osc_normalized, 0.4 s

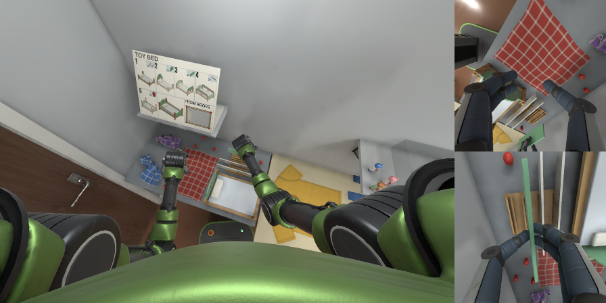R 571 -124 153, 0 0 -100, -93 37 0, 0, tips 0 -7 145, 12 10 147, -12 10 147. L 463 208 234, 0 0 -100, 97 22 0, 42, tips 0 30 145, 12 -29 147, -12 -29 147. Base. Camera 98 -3 1066, 47 -3 -88, -6 -100 0

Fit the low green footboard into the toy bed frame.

[0.001, 0.002, 0.006, 0.000, 0.000, 0.000, 0.99, 0.000, -0.003, 0.008, 0.000, 0.000, 0.000, 0.000, -0.006, -0.007, 0.000, 0.000, 0.000, 0.000, 0.000, 0.000, 0.34, 0.000, 0.000, 0.000, 0.000, 0.000, 0.000, 0.000, 0.000, 0.000, 0.000, 0.000, 0.000]
